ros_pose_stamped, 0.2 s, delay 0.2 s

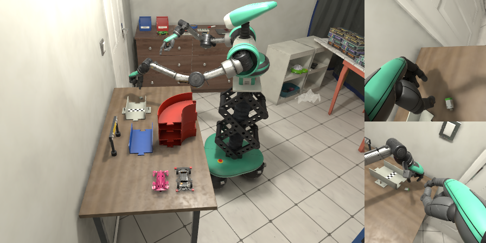R 532 33 1114, -7 34 -94, 92 39 8, 0, tips 33 78 95, 29 109 121, 5 41 64, -10 37 59, -22 37 55. L 722 206 930, 6 9 -99, -89 46 -1, 21, tips 15 -21 124, 15 -72 126, 7 -43 74, -10 -40 66, -21 -39 60. Base. Camera 158 1661 1763, 13 -79 -59, -98 -18 2
right_pose: {position: {x: 0.5322, y: 0.0330, z: 1.1139}, orientation: {x: -0.537, y: -0.825, z: -0.126, w: 0.123}}
right_gripper: {position: 0.0000}
right_thumb: {thumb_x: 0.0326, thumb_y: 0.0778, thumb_z: 0.0947}
right_index: {index_x: 0.0291, index_y: 0.1093, index_z: 0.1214}
right_middle: {middle_x: 0.0055, middle_y: 0.0406, middle_z: 0.0643}
right_ring: {ring_x: -0.0100, ring_y: 0.0373, ring_z: 0.0591}
right_little: {little_x: -0.0219, little_y: 0.0370, little_z: 0.0545}
left_pose: {position: {x: 0.7217, y: 0.2056, z: 0.9303}, orientation: {x: -0.518, y: 0.854, z: 0.025, w: 0.051}}
left_gripper: {position: 0.0214}
left_thumb: {thumb_x: 0.0148, thumb_y: -0.0214, thumb_z: 0.1241}
left_index: {index_x: 0.0152, index_y: -0.0724, index_z: 0.1257}
left_middle: {middle_x: 0.0065, middle_y: -0.0433, middle_z: 0.0741}
left_ring: {ring_x: -0.0099, ring_y: -0.0405, ring_z: 0.0664}
left_little: {little_x: -0.0214, little_y: -0.0392, little_z: 0.0597}
base: {forward: 0.0000, left: 0.0000, turn_left: 0.000}

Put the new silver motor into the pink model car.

right_pose: {position: {x: 0.5324, y: 0.0329, z: 1.1138}, orientation: {x: -0.538, y: -0.825, z: -0.126, w: 0.123}}
right_thumb: {thumb_x: 0.0325, thumb_y: 0.0780, thumb_z: 0.0945}
right_index: {index_x: 0.0292, index_y: 0.1094, index_z: 0.1213}
right_middle: {middle_x: 0.0055, middle_y: 0.0406, middle_z: 0.0642}
right_ring: {ring_x: -0.0098, ring_y: 0.0371, ring_z: 0.0593}
right_little: {little_x: -0.0217, little_y: 0.0370, little_z: 0.0545}
left_pose: {position: {x: 0.6952, y: 0.2151, z: 0.8868}, orientation: {x: -0.419, y: 0.906, z: 0.020, w: 0.054}}
left_gripper: {position: 0.0210}
left_thumb: {thumb_x: 0.0147, thumb_y: -0.0214, thumb_z: 0.1246}
left_index: {index_x: 0.0151, index_y: -0.0723, index_z: 0.1257}
left_middle: {middle_x: 0.0057, middle_y: -0.0432, middle_z: 0.0737}
left_ring: {ring_x: -0.0100, ring_y: -0.0406, ring_z: 0.0660}
left_little: {little_x: -0.0212, little_y: -0.0392, little_z: 0.0598}
base: {forward: -0.0002, left: -0.0001, turn_left: 0.000}
